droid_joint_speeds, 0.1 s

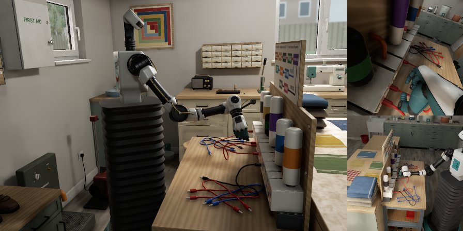R joints 28 17 70 -21 -95 118, 501 -483 111, 34 -9 -94, -50 -86 -10, 14, tips 17 27 106, 17 67 108, 6 44 74, -10 41 66, -21 39 60. Torso joints 425. Base. Camera -334 -1757 593, 31 93 -22, 95 -32 -4

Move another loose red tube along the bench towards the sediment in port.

[-0.01, 0.00, 0.06, 0.00, -0.05, -0.02, 0.85, 0.000, 0.000, 0.000, 0.000, 0.000, 0.000, 0.000, 0.000, 0.000, 0.000, 0.000, 0.000, 0.000, 0.000, 0.000, 0.000, 0.000, 0.000, 0.00]
